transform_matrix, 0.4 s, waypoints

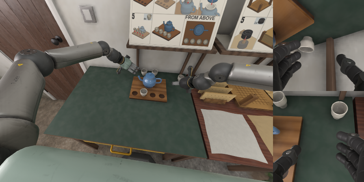R 626 -225 885, 64 8 -76, 13 -99 0, 66, tips 0 -42 145, 23 41 146, 0 42 147, -23 41 146. L 764 120 876, 48 -44 -76, 68 74 0, 66, tips 0 43 145, 23 -41 147, 0 -41 147, -23 -41 147. Base. Camera 131 10 1383, 62 8 -78, 13 -99 0
right matrix: 0.754 0.126 0.645 0.626 0.098 -0.992 0.080 -0.225 0.650 0.003 -0.760 0.885; gripper: 0.066; thumb: 0.000 -0.042 0.145; index: 0.023 0.041 0.146; middle: 0.000 0.042 0.147; ring: -0.023 0.041 0.146
left matrix: -0.555 0.678 0.482 0.764 0.513 0.735 -0.443 0.120 -0.655 0.002 -0.756 0.876; gripper: 0.066; thumb: 0.000 0.043 0.145; index: 0.023 -0.041 0.147; middle: 0.000 -0.041 0.147; ring: -0.023 -0.041 0.147
base: 0.000 0.000 0.000

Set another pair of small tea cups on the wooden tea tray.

right matrix: 0.736 0.138 0.663 0.729 0.103 -0.990 0.093 -0.286 0.669 0.000 -0.743 0.862; thumb: 0.000 -0.043 0.145; middle: 0.000 0.041 0.147
left matrix: -0.559 0.673 0.485 0.780 0.508 0.740 -0.441 0.052 -0.656 0.000 -0.755 0.856
